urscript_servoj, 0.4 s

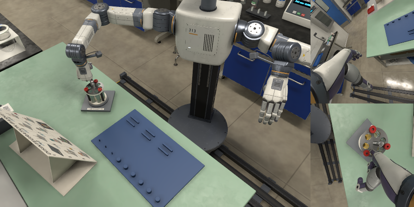R joints 102 87 -104 98 88 -100 -12, 346 -537 116, -70 -29 -65, 60 26 -76, 61, tips 15 17 107, 27 145 95, 5 41 64, -10 38 59, -21 38 54. L joints 61 78 -33 129 76 -91 44, 448 330 258, 0 0 -100, -100 0 0, 96, tips 15 12 123, 21 -105 124, 4 -107 125, -13 -106 122, -28 -105 102. Torso joints 631. Base. Camera 1176 218 1008, -61 -29 -74, -37 93 -6
servoj([1.7806, 1.5186, -1.8161, 1.7146, 1.5389, -1.7415, -0.2103]) # right
rq_move(92) # right
set_thumb([0.015, 0.017, 0.107]) # right
set_index([0.027, 0.145, 0.095]) # right
set_middle([0.005, 0.041, 0.064]) # right
set_ring([-0.010, 0.038, 0.059]) # right
set_little([-0.021, 0.038, 0.054]) # right
servoj([1.0699, 1.3580, -0.5702, 2.2471, 1.3338, -1.5875, 0.7755]) # left
rq_move(0) # left
set_thumb([0.015, 0.012, 0.123]) # left
set_index([0.021, -0.105, 0.124]) # left
set_middle([0.004, -0.107, 0.125]) # left
set_ring([-0.013, -0.106, 0.122]) # left
set_little([-0.028, -0.105, 0.102]) # left
set_torso([0.631])
set_base([0.000, 0.000, 0.0000])

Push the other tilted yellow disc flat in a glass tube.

servoj([1.7806, 1.5176, -1.8159, 1.7139, 1.5395, -1.7406, -0.2094]) # right
rq_move(90) # right
set_thumb([0.015, 0.016, 0.107]) # right
set_index([0.028, 0.146, 0.093]) # right
servoj([1.0692, 1.3580, -0.5705, 2.2460, 1.3333, -1.5865, 0.7747]) # left
set_ring([-0.013, -0.106, 0.121]) # left
set_base([0.000, 0.000, -0.0003])
